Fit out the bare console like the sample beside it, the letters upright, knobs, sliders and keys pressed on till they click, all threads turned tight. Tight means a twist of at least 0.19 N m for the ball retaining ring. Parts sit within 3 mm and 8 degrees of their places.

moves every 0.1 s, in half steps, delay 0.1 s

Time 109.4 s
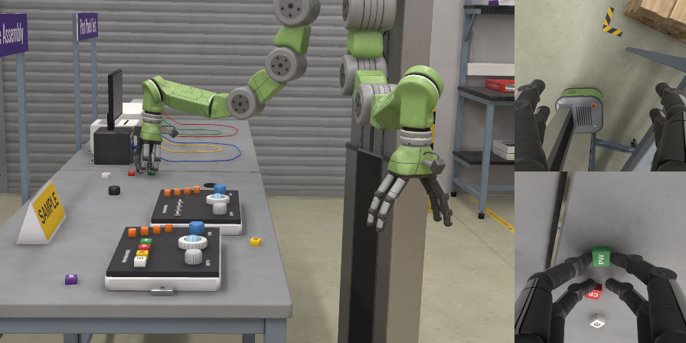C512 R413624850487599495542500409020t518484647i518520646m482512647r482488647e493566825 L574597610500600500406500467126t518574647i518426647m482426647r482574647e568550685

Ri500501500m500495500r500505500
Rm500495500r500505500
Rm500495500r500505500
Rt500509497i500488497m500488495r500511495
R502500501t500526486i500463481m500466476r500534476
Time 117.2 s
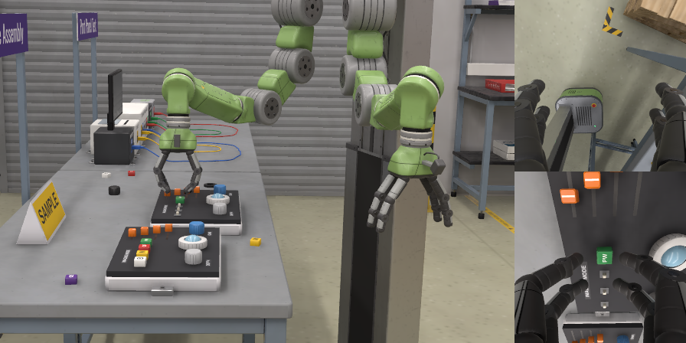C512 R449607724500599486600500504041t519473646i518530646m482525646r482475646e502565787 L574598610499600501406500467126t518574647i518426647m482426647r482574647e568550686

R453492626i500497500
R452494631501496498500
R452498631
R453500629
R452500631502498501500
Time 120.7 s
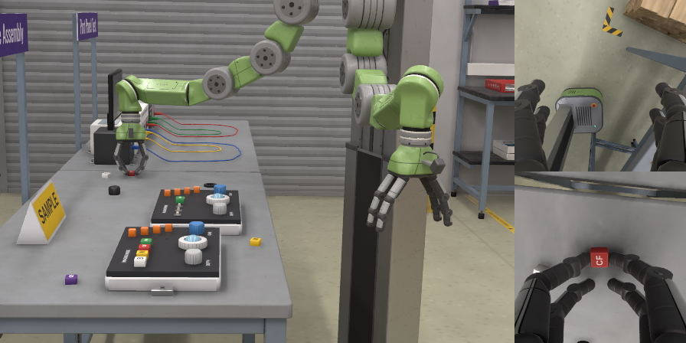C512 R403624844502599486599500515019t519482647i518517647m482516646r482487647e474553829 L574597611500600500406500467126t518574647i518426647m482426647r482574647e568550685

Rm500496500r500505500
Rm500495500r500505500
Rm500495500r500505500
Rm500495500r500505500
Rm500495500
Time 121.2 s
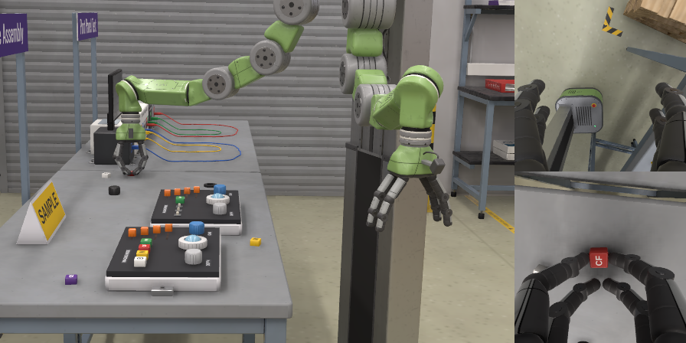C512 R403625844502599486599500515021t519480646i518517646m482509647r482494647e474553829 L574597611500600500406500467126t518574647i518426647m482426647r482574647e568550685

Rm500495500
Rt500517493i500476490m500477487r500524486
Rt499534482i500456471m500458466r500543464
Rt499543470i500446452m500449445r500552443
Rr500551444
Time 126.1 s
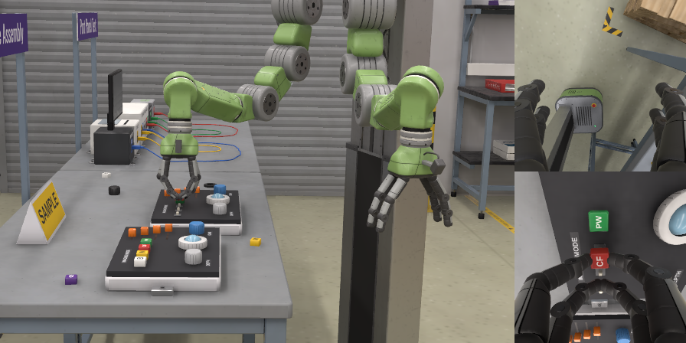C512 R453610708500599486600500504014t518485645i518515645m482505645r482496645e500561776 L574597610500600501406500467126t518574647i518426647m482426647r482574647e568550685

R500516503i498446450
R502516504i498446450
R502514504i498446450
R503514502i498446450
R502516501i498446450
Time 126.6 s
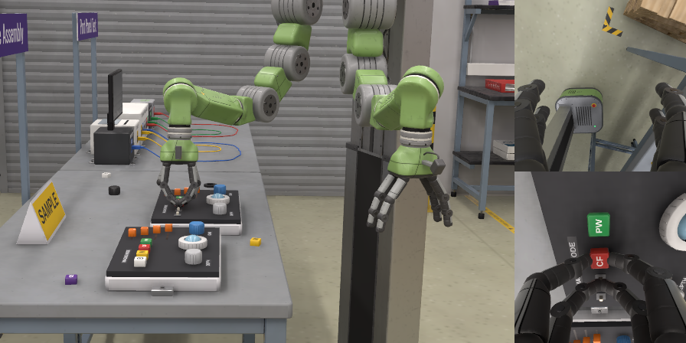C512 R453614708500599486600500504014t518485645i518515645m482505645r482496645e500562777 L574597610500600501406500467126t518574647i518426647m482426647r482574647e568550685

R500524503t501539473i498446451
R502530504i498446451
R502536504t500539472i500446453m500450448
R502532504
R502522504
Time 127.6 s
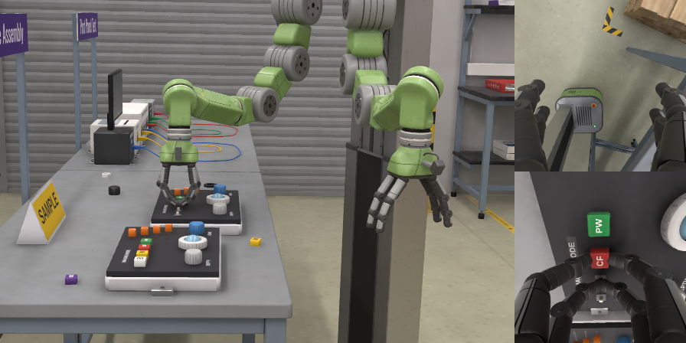C512 R453614708501599487600500504014t519485645i518515645m482505645r482497645e500562776 L573598610500600501406500467126t518574647i518426647m482426647r482574647e568550685

hold
hold
Rt500523488i500466481m500468478r500532478
R500496503t500501500i500499500m500499500r500501500
Rt500499500i500501500m500501500r500499500
Rt500499500m500501500
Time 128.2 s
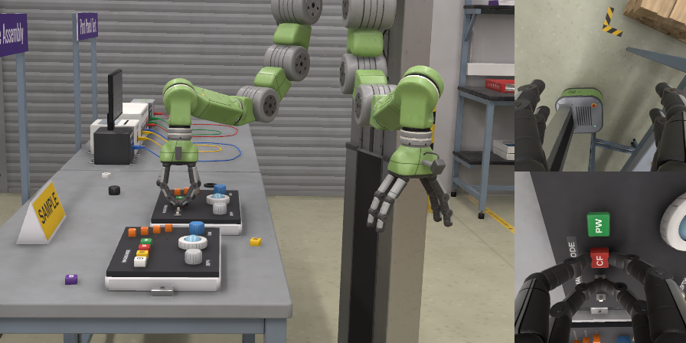C512 R453614708501599486600500504019t519483645i518518646m482507646r482494646e500562777 L574597610500600501406500467126t518574647i518426647m482426647r482574647e568550686

R500496503t500499499i500500499m500501499r500500499
R502492501t500498499i500501499m500501499r500499499
R503482502t500490500i500508500m500512500r500488500
R506472499500502500500t500488502i500512501m500518501r500481501
R526468482500504500500t500492502i500508501r500483501
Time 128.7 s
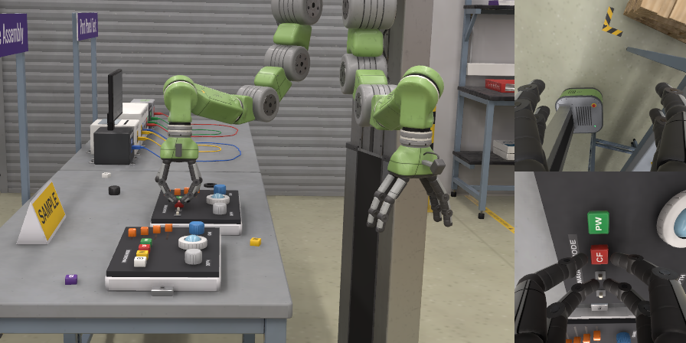C512 R453611707500599486600500503035t519473646i518525646m482518646r482484646e500561776 L574597610500600501406500467126t518574647i518426647m482426647r482574647e568550685

R549470459500508500500t500498501i500502501r500489501
R574478432500512500500t500502500i500499500m500504500
R590486417500516500500
R597492410500516500500r500499500
R599496411498516499500
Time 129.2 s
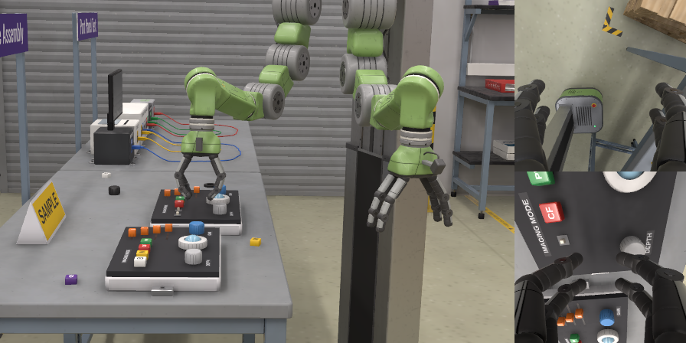C512 R472606690498599487600501492038t519472646i518527647m482527646r482474647e506558767 L574597610500600500406500467126t518574647i518426647m482426647r482574647e568550685

R598502413498516499500
R597510414498516499500
R585520423497516500500
R571530436497514500500
R552540456498510499500
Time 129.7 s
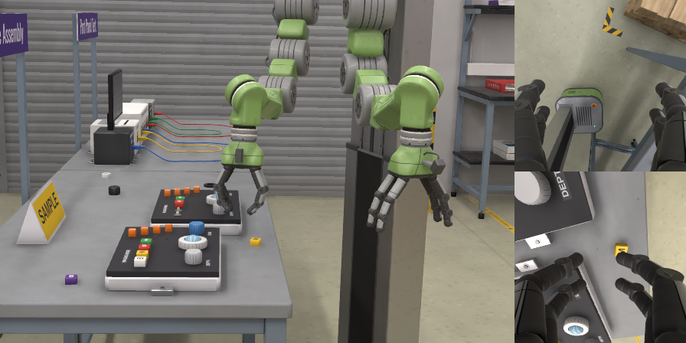C512 R494610669496599487598501478038t519473646i518527647m482527646r482473647e514551752 L574597610500600500406500467126t518574647i518426647m482426647r482574647e568550686

R533542472498508499500
R515536489
R506526499497504500500
R500514503
hold
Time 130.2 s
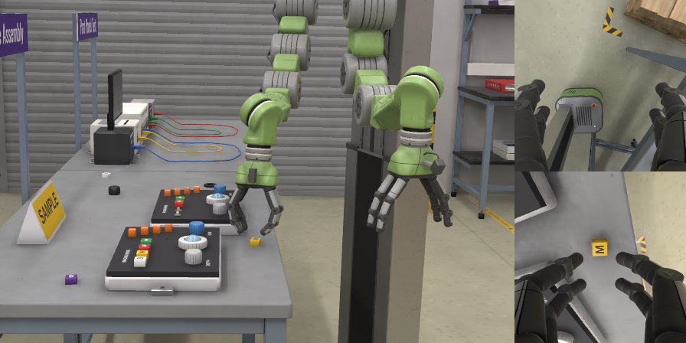C512 R499618665496599487596501474038t519473646i518527647m482527646r482473647e516549749 L574597610500600500406500467126t518574647i518426647m482426647r482574647e568550686

R500498503
hold
R500500503t500502500i500497500m500497500r500503500
R502512504t500505500i500495500m500495500r500505500
R501524506i500495500r500505500
R501526506t499504500i500495500m500495500r500505500
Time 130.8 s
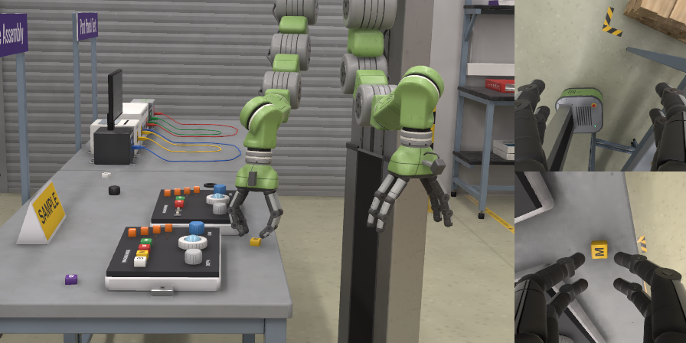C512 R499621665496599487597501474030t519477646i518523647m482523646r482477647e516549749 L574597610500600501406500467126t518574647i518426647m482426647r482574647e568550686

R500520503498498499500t499504500i500495500m500495500r500505500
R502512501t500504500i500495500m500495500r500505500
R500506503500500500500t500504500i500495500m500495500r500505500
Rt500504500i500495500m500495500r500505500
Rt500499500i500500499m500495500r500505500
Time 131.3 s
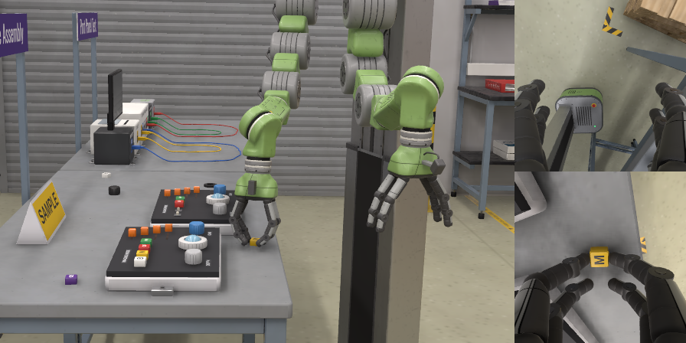C512 R499625665496599487597500474019t518482647i518517647m482516647r482484647e515549748 L574597610500600501406500467126t518574647i518426647m482426647r482574647e568550686

Rt500499500i500501500m500495500r500506500
Rm500495500r500506500
Rm500495500r500506500
Rm500495500r500506500
Rm500495500
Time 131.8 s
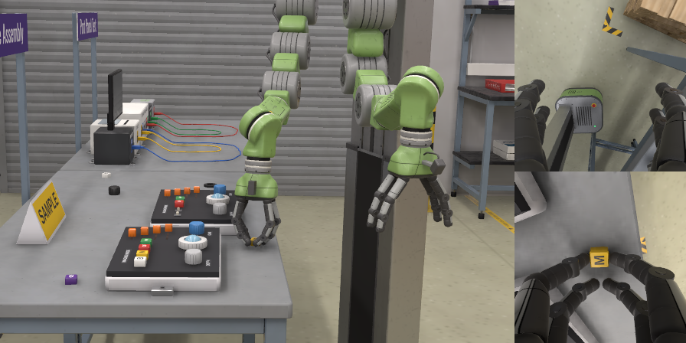C512 R499625665496599487597500474022t518481647i518518647m482509647r482493647e515549748 L574597610500600501406500467126t518574647i518426647m482426647r482574647e568550686

Rt500501500i500497499m500499499r500502499
Rt500519492i500473487m500475485r500525484
Rt500502500i500497500m500497500r500502499
Rt500514494i500481492m500480490r500520489
Rt500530483i500459474m500460470r500540469
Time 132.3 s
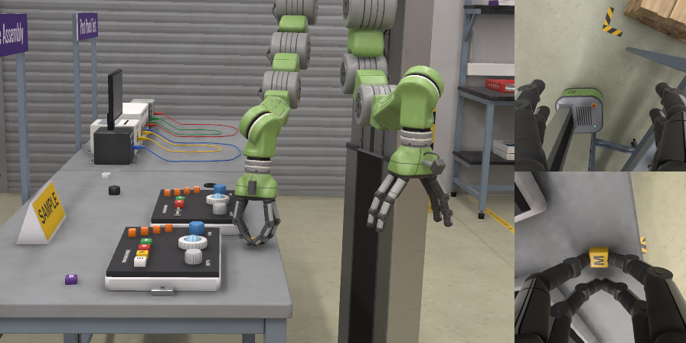C512 R499625665496599487597500474017t518482646i518516646m482506646r482495646e515549748 L574597610500600501406500467126t518574647i518426647m482426647r482574647e568550686

Rt500543468i500446450m500449444r500552443
Rt500541470m500450446r500551444
Rt500540471r500551445
R502496504t500539472i500446451m500450447
R502492504
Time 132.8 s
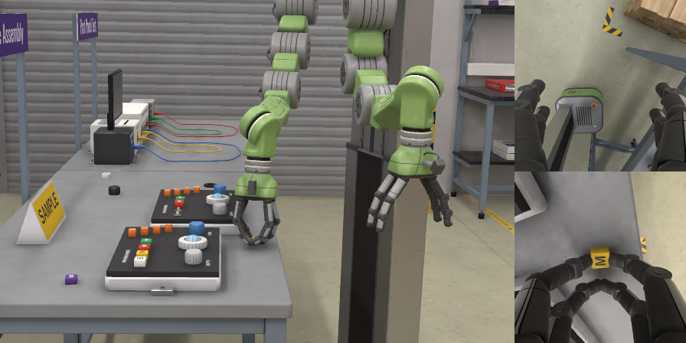C512 R499624665496599487597500474014t518485644i518516646m482505645r482496645e516549748 L574597610500600501406500467126t518574647i518426647m482426647r482574647e568550686

R500480503500498500500
R498468506500496500500
R487450515500494500500
R471436526500490500500
R445436542500488500500
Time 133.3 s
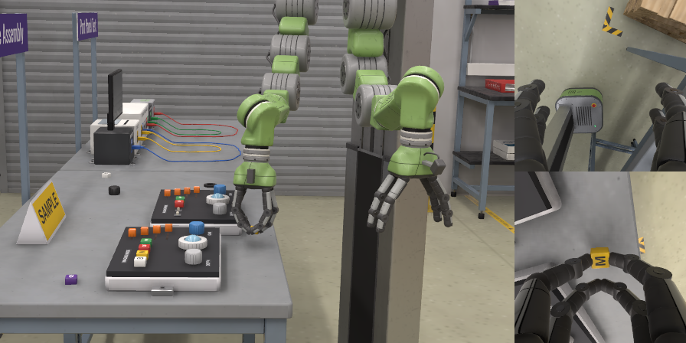C512 R496615667497599486598500479014t518485644i518516646m482505645r482496645e514551751 L574598610499600501406500467126t518574647i518426647m482426647r482574647e568550686

R425446556500486500500
R411466569500484500500
R406480572502484501500
R404492574503484500500
R406496572503484500500
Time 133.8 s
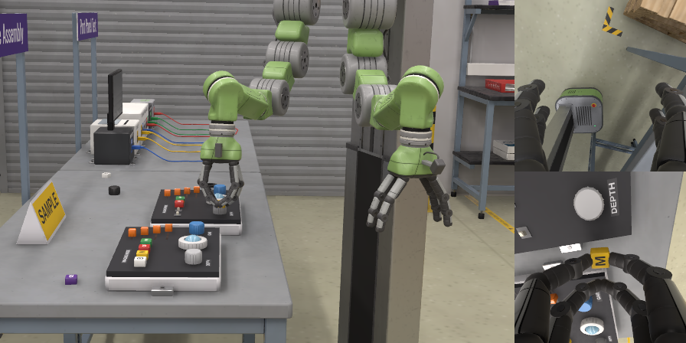C512 R474607683499599486600500492014t518485644i518516646m482505645r482496645e506555762 L574597610499600501406500467126t518574647i518426647m482426647r482574647e568550686

R413502565500486500500
R425504556499488502500
R440508548502490501500
R453510538502492501500
R472512524t501539473i500446449
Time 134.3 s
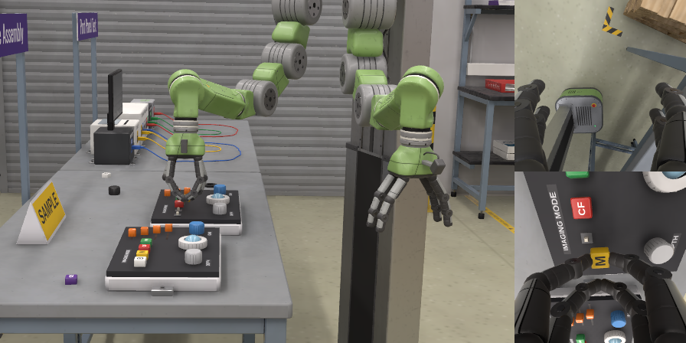C512 R455608696501599486600499503014t518485644i518516646m482505645r482496645e498556768 L574597610499600501406500467126t518574647i518426647m482426647r482574647e568550686

R485510514
R494506508502498501500
hold
hold
hold
hold
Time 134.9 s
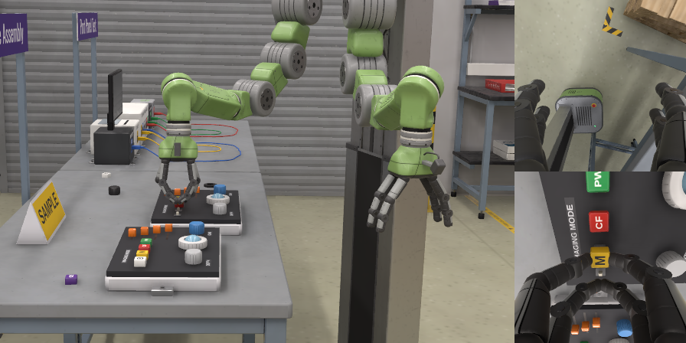C512 R453610698501599487600500504014t519485645i518515646m482505645r482496645e497557769 L574597610500600501406500467126t518574647i518426647m482426647r482574647e568550686

R502508501500498500500
R503516500
R503516500500498500500
R502514501
R500514503
R500514503
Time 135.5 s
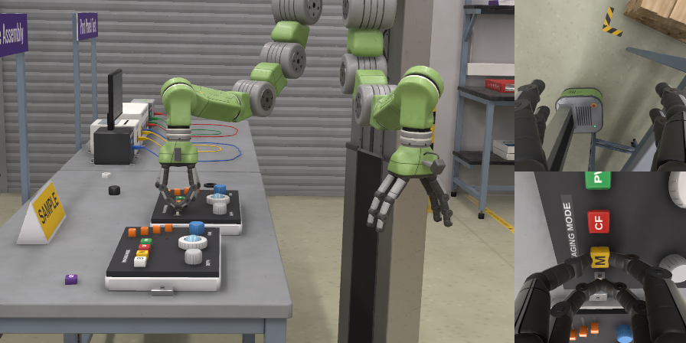C512 R453614697501599487600500505014t519485645i518515646m482505645r482496645e497557769 L574597610500600501406500467126t518574647i518426647m482426647r482574647e568550686

R502518504
R502526504
R502532504
R502536504t499539472i500446452r500550447
R502528504
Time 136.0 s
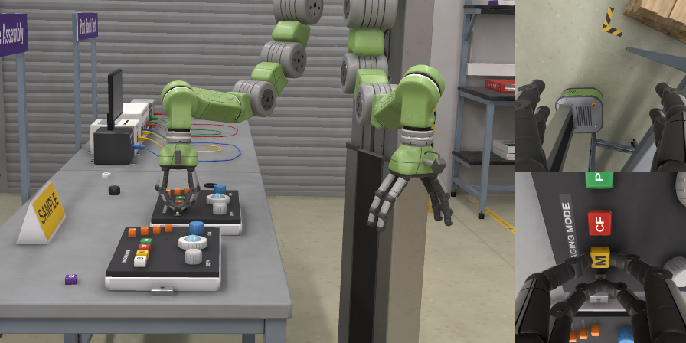C512 R453615697500599485600501505014t519485644i518516645m482505645r482497644e497557769 L574597611499600500406499467126t518574647i518426647m482426647r482574647e568550685

R502516504
R502504504
R502494504
R503492502
R503492502
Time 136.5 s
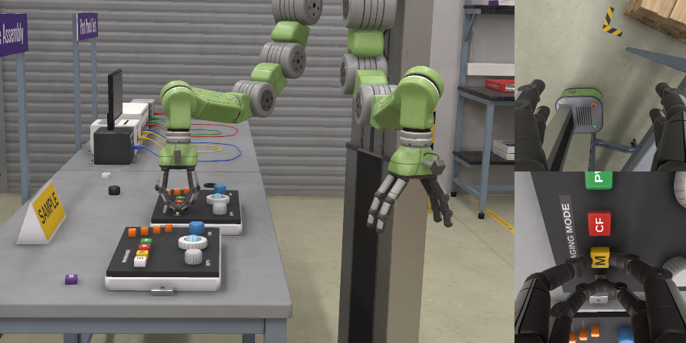C512 R453615697501599487600499505014t518485644i518516645m482505645r482497644e497557769 L574598610500600501406500467126t518574647i518426647m482426647r482574647e568550685

R503492502499498502500
hold
Rt500532481i500454468m500457464r500543464
R502494501t500512495i500481493m500482491r500518491
R502496501t500499500i500500501m500500501r500501500
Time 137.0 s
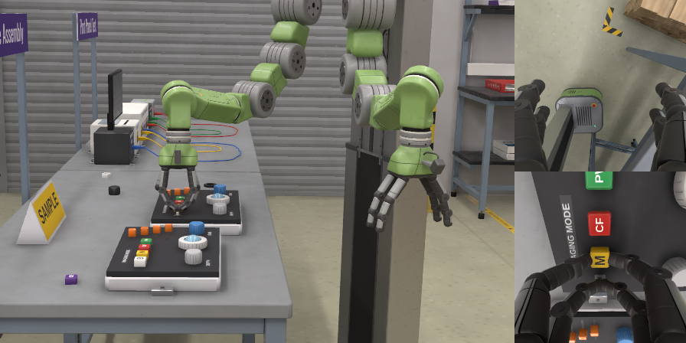C512 R453614697501599486600500506015t519484645i518516646m482506646r482496645e498558769 L574597610500600501406500467126t518574647i518426647m482426647r482574647e568550686

Ri500501500m500501500r500499500
Rt500499499i500501499m500500499r500499499
R500496503t500499499i500501499m500501499r500499499
R500492503t500495500i500505499m500506499r500494499
R501482506t500487501i500511499m500517500r500483500
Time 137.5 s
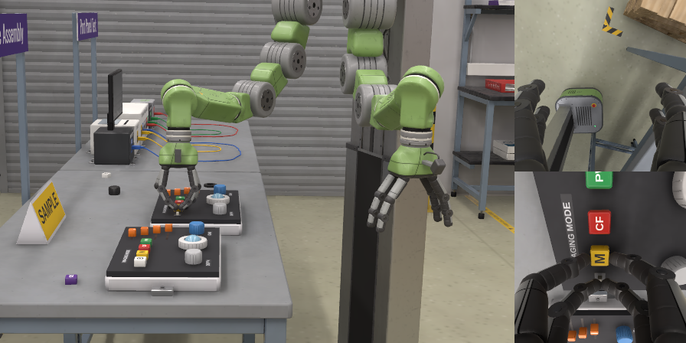C512 R453613697501599486600500506023t519480645i518519646m482510646r482493645e498557769 L574597610500600501406500467126t518574647i518426647m482426647r482574647e568550685

R499472512500504500500t500490501i500509500m500517500r500481501
R485468534500514500500t500495501i500504501m500512501
R473472562500524500500t500501501m500506501
R456480594500534500500t500503501
R446488612501540498500r500498500
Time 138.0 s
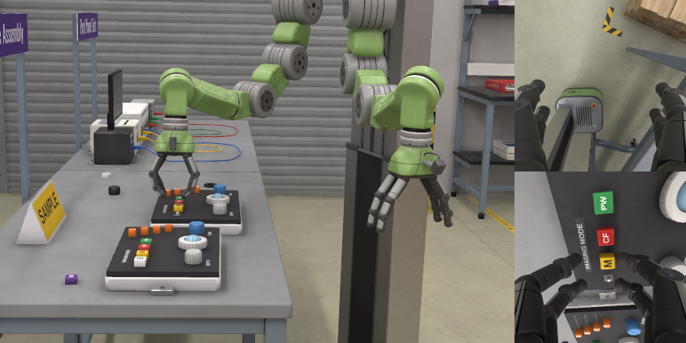C512 R448607708498599486600500490039t519472646i518527647m482526647r482474646e498559776 L574597610499600501406500467126t518574647i518426647m482426647r482574647e568550686

R442494621501544498500t500501500
R441496623500546500500
R441498623500546500500
R439500621501544498500
R439500621503544500500
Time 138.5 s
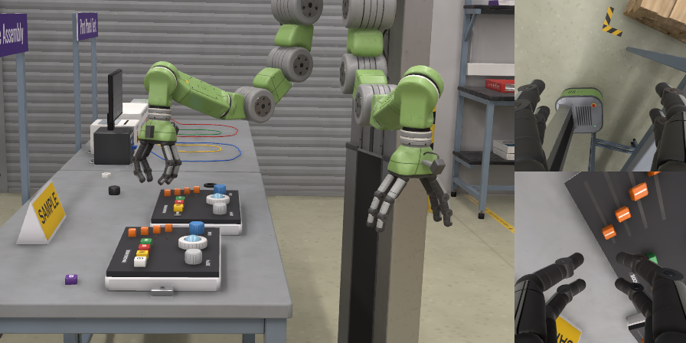C512 R432606739494599487588499453037t519473647i518527647m482527647r482473646e497564790 L574597610499600501406500467126t518574647i518426647m482426647r482574647e568550685

R441500623502546501500
R441502623502546501500
R441500623502544501500
R440500620500544500500
R442500621500544500500
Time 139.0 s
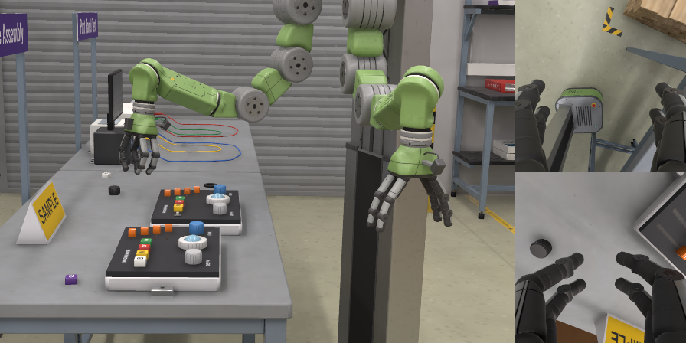C512 R416606770490599490562499422037t519473647i518527647m482527647r482473646e493564800 L574597610499600501406500467126t518574647i518426647m482426647r482574647e568550685

R442500621503544500500
R440500620503544500500
R440500620502546501500
R440498620502544501500
R441500623502544501500
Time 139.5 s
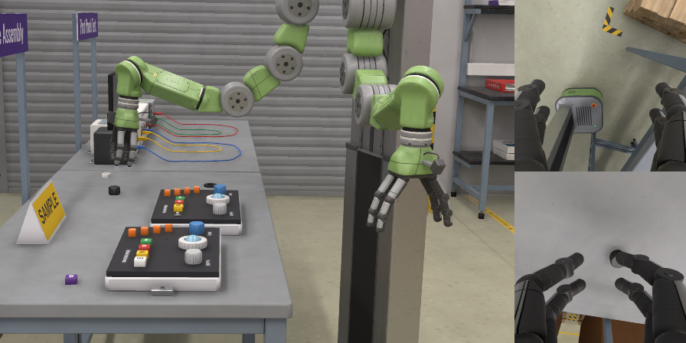C512 R400606801487599496527499404037t519473647i518527647m482527647r482473646e483561809 L574597610499600501406500467126t518574647i518426647m482426647r482574647e568550685

R441500623502544501500
R442504621502546501500
R443510617502544501500
R448522603502540501500
R457530587500534503500
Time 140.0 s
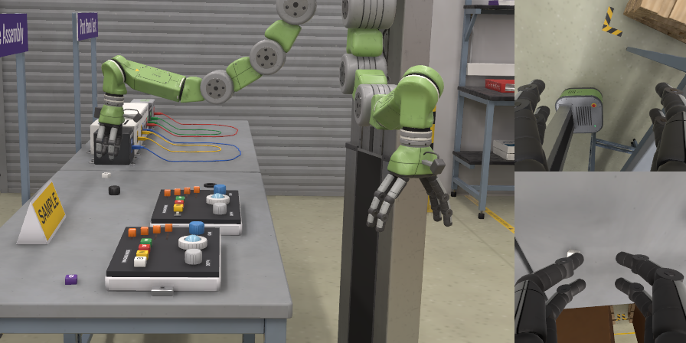C512 R385609831487599501488500401037t519473647i518527647m482527647r482473646e469552820 L574597610499600500406500467126t518574647i518426647m482426647r482574647e568550685

R470538562500528503500
R482542539500522503500
R492536519502516501500
R498526506502510501500
R500512500
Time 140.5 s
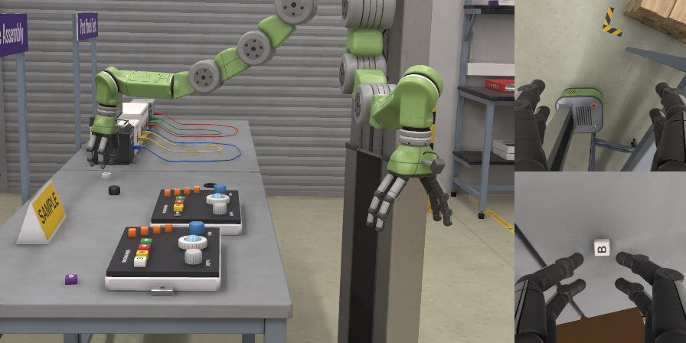C512 R380618841487599504470500405037t519473647i518527647m482527647r482473646e463547824 L574597611500600500406500467126t518574647i518426647m482426647r482574647e568550685

hold
hold
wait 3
R503500500
R504500498
hold
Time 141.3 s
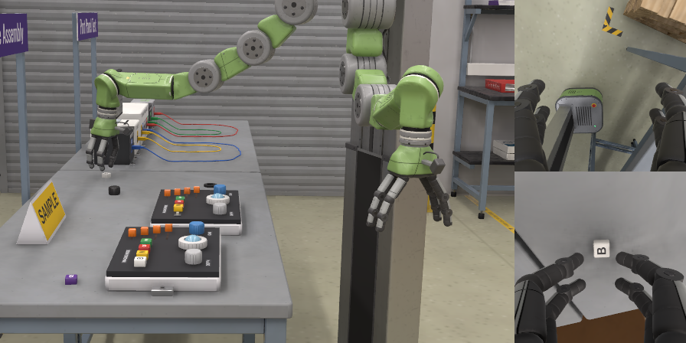C512 R380619841487599504470500405037t519473647i518527647m482527647r482473646e464547824 L574597611500600500406500467126t518574647i518426647m482426647r482574647e568550685

hold
hold
R501510498t500505500i500495500m500495500r500504500
R500522497500498500500
R501526498500496500500t500505500i500495500m500494500r500504500
R503520500t500505500i500495500m500494500r500504500
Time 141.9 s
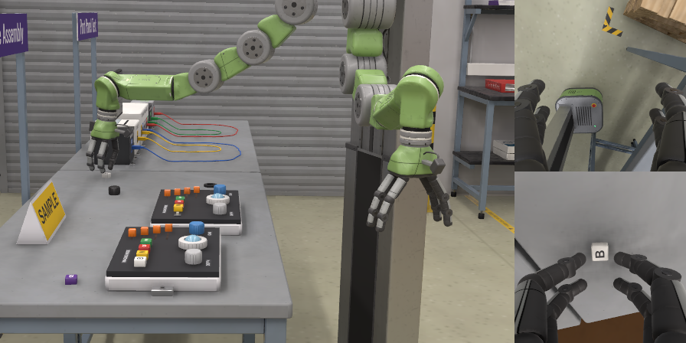C512 R380622840487599504471500404029t519478647i518523647m482523647r482476646e463547824 L574597611500600500406500467126t518574647i518426647m482426647r482574647e568550685

R503512500t500505500i500495500m500494500r500504500e500506500
Rt500505500i500495500m500494500r500504500
Rt500505500i500495500m500494500r500504500
R502498501t500499500i500500499m500494500r500504500
Rt500499500m500494500r500504501
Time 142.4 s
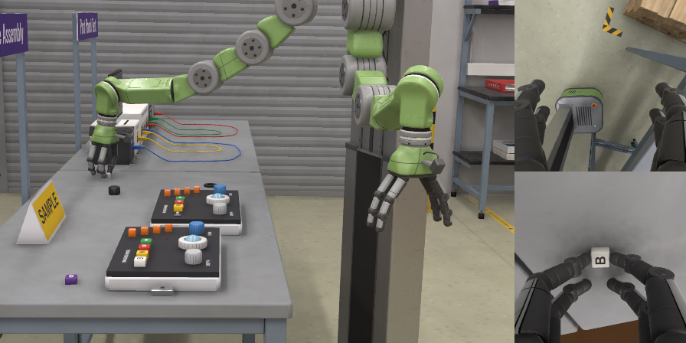C512 R380624840487599504472500404019t519483647i518518647m482514647r482482646e463548824 L574597611500600500406500467126t518574647i518426647m482426647r482574647e568551685

Ri500500499m500494499r500504500
Rm500494500r500505500
Ri500501501m500495500r500506500
Rm500496500r500505500
Rr500505500
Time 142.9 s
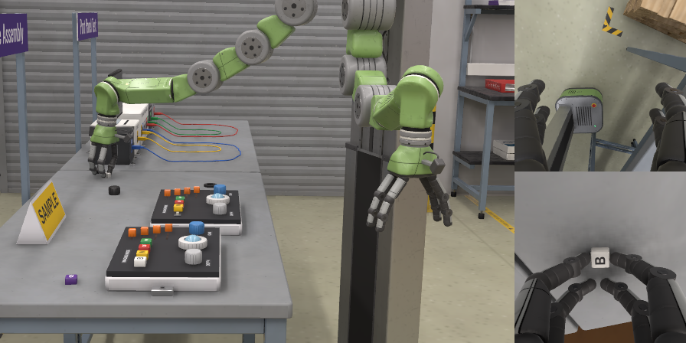C512 R380624840487599504472500404022t519482647i518520647m482506647r482488647e463548824 L574597611500600500406500467126t518574647i518426647m482426647r482574647e568551685

Rr500505500
Rr500506500
Rt500510496i500485494m500486493r500513493
Rt500528486i500461479m500463474r500536475
Rt500507497i500489496m500488494r500513494
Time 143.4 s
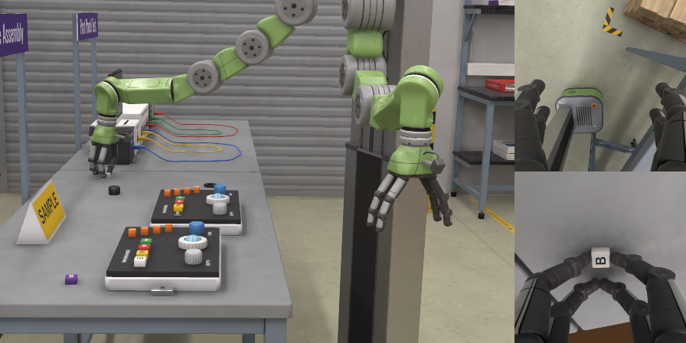C512 R380624840487599504472500404017t519484646i518517646m482504647r482493646e463548824 L574597611500600500406500467126t518574647i518426647m482426647r482574647e568551685

Rt500524488i500467482m500467477r500534477
Rt500538474i500450461m500452453r500550454
Rt500542469i500446453m500449443r500553444
R503492500i500446452
R504480498500496500500
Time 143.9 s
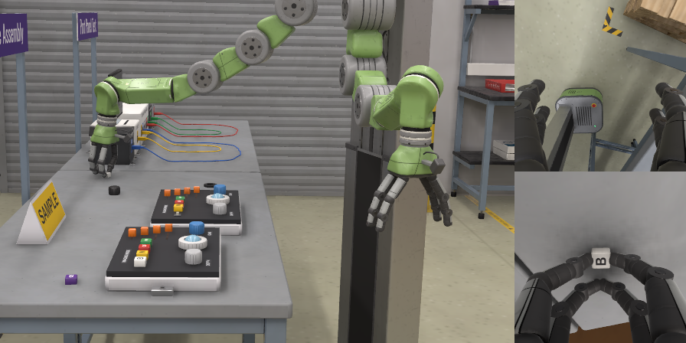C512 R380624840487599504472500404014t519486645i518517646m482504646r482495646e463548824 L574597611500600500406500467126t518574647i518426647m482426647r482574647e568551685

R505466494500490500500t500539471m500449444
R512448479500484500500
R523438458500476500500
R537440428500468500500
R549452405500462500500
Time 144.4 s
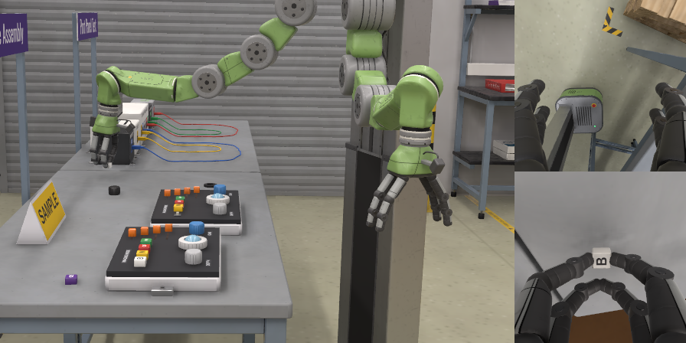C512 R383613834486599502485500401014t519487645i518517646m482503646r482495646e470554820 L574597611500600500406500467126t518574647i518426647m482426647r482574647e568551685

R555466389500460500500
R556478385498460499500
R557488383498460499500
R556494385500460497500
R556498385500460497500
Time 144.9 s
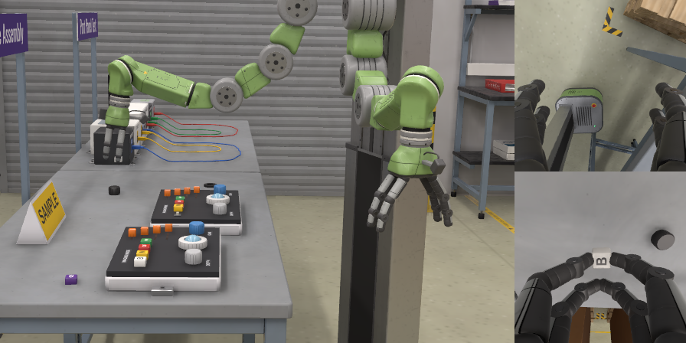C512 R397606805485599497520500402014t519487645i518517646m482503646r482495646e482562809 L574597610500600500406500467126t518574647i518426647m482426647r482574647e568551685

R556500385498460499500
R559500385498460499500
R558500386498460499500
R556500385500460500500
R557500388500460500500
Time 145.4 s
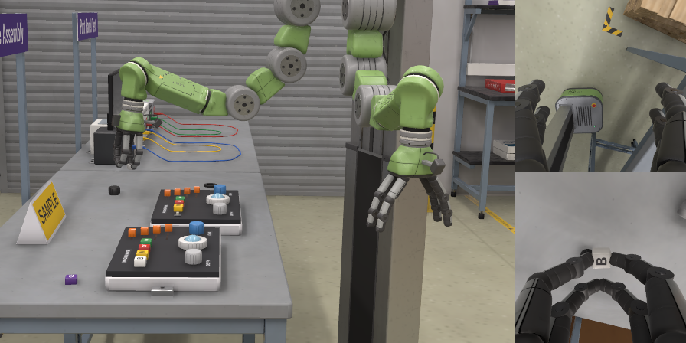C512 R412606775488599493553500415014t519487645i518517646m482503646r482495646e491565799 L574597610500600500406500467126t518574647i518426647m482426647r482574647e568551685

R555498387498460499500
R555500387498460499500
R557500388498460499500
R555500389498460499500
R557498388497460500500
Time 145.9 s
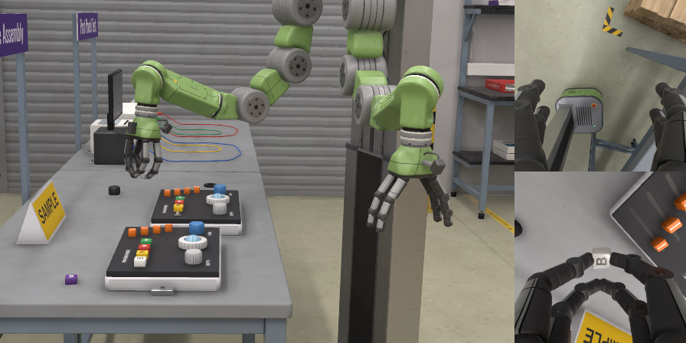C512 R426606745491599490579501439014t519487645i518517646m482503646r482495646e495564790 L574597610500600500406500467126t518574647i518426647m482426647r482574647e568551685

R555496387497462500500
R557498388498462499500
R555498387498460499500
R555498387497460500500t499539472i501445451
R555498389497460500500
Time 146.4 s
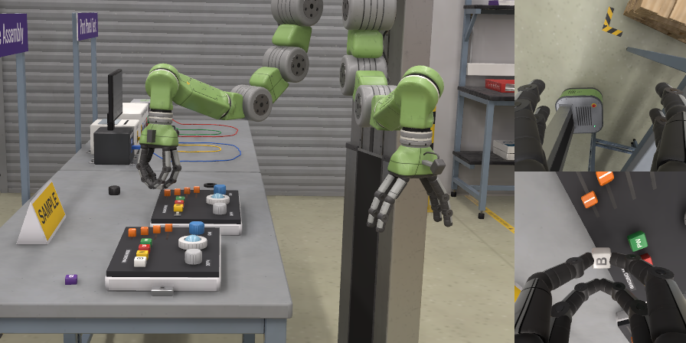C512 R440606715496599487596500470014t519487645i518517646m482503646r482495646e495560776 L574597610500600500406500467126t518574647i518426647m482426647r482574647e568551685

R550500400498464499500
R543504413498470499500
R536506430497476500500
R528508448497480500500
R516510467497486500500
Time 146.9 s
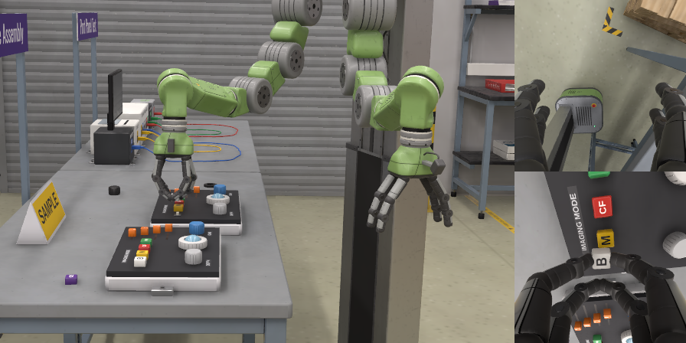C512 R452608691500599487600500498014t518487645i518517645m482503646r482495646e495553763 L574598610500600501406500467126t518574647i518426647m482426647r482574647e568551686

R510510483497492500500
R505508494
hold
R500498503500500500500
hold
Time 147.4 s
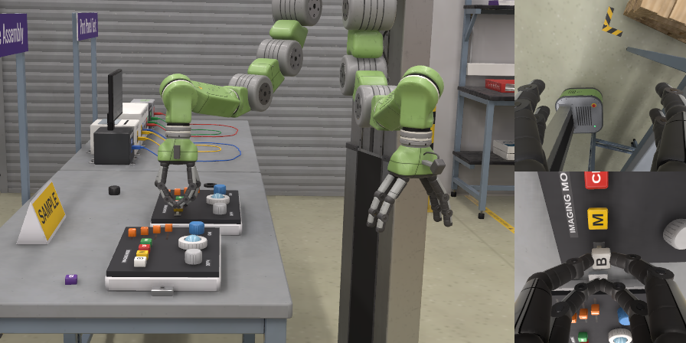C512 R454610687501599486600500504014t518487645i518517645m482503646r482495646e495552761 L574597610500600500406500467126t518574647i518426647m482426647r482574647e568551686

hold
hold
hold
R499498504
R498498506
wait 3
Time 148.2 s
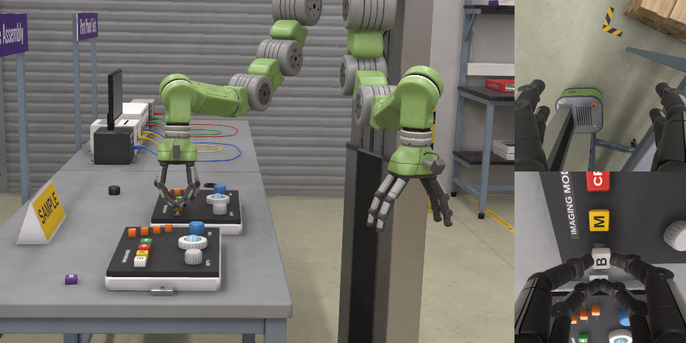C512 R453610688501599486600500504014t518487645i518517645m482503646r482495646e495552761 L574597610500600501406500467126t518574647i518426647m482426647r482574647e568551685

R502506504
R501514506
R499518504
R500514503
R500514503
R502516504
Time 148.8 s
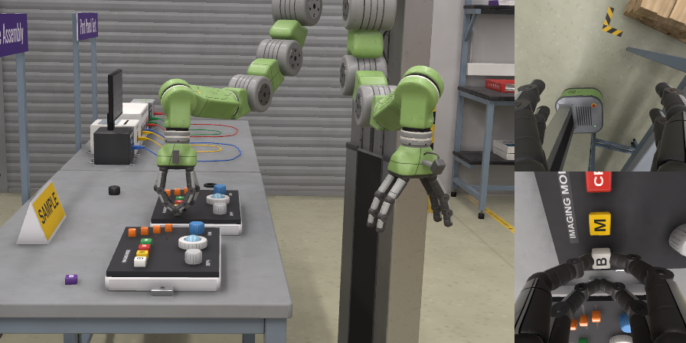C512 R453613688501599486600500504014t518487645i518517645m482503646r482495646e495553762 L574597610500600501406500467126t518574647i518426647m482426647r482574647e568551685

R502518504
R502524504
R502530504
R502530504t500539471i500446454
R502522504
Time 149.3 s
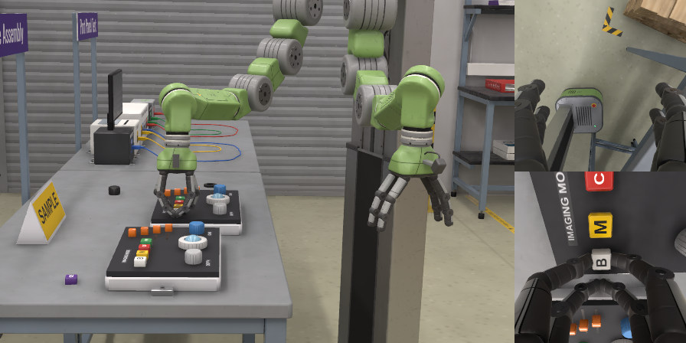C512 R453615688500599486600501503014t518487644i518517644m482503646r482495646e495552761 L574597611499600500406499467126t518574647i518426647m482426647r482574647e568551685

R504510505
R504498505
R504488505
R504488505
hold
